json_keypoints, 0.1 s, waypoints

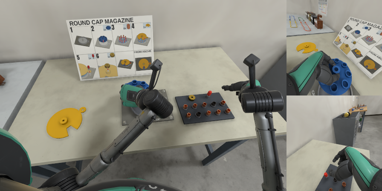R 522 -225 144, 61 35 -71, 49 -87 0, 14, tips 15 26 124, 15 67 125, 6 43 75, -10 40 66, -21 39 60. L 442 138 121, 71 2 -70, 5 -100 2, 13, tips 15 -27 124, 15 -65 126, 7 -44 63, -10 -42 57, -22 -41 51. Base. Head 13 49. Camera 93 18 533, 61 15 -78, 23 -97 -1
{"right": {"points": [449.0, -267.0, 229.1, 513.9, -210.5, 143.7, 530.8, -240.2, 143.7], "thumb": [15.3, 26.2, 124.1], "index": [15.1, 67.3, 125.0], "middle": [6.3, 43.5, 74.8], "ring": [-9.9, 40.2, 66.1], "little": [-21.5, 39.0, 59.6]}, "left": {"points": [356.7, 136.0, 205.2, 443.1, 121.9, 121.4, 441.5, 154.7, 120.7], "thumb": [14.8, -26.8, 124.3], "index": [15.5, -65.1, 125.5], "middle": [6.9, -44.1, 63.1], "ring": [-9.6, -41.6, 56.5], "little": [-21.6, -41.2, 51.3]}, "base": [0.0, 0.0, 0.000], "head": [0.235, 0.848]}

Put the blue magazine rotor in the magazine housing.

{"right": {"points": [448.8, -267.9, 228.8, 513.7, -210.8, 143.8, 530.7, -240.5, 143.8], "thumb": [15.4, 26.2, 124.1], "index": [14.9, 67.7, 125.1], "middle": [6.2, 43.4, 74.9], "ring": [-10.2, 40.2, 66.8], "little": [-21.2, 39.8, 59.3]}, "left": {"points": [360.5, 95.0, 197.5, 446.2, 88.0, 113.1, 445.4, 108.0, 113.0], "thumb": [16.9, -48.5, 117.4], "index": [19.0, -44.1, 117.9], "middle": [6.9, -45.1, 62.1], "ring": [-9.7, -41.9, 56.2], "little": [-21.3, -41.2, 50.9]}, "base": [0.3, 0.1, 0.000], "head": [0.234, 0.845]}
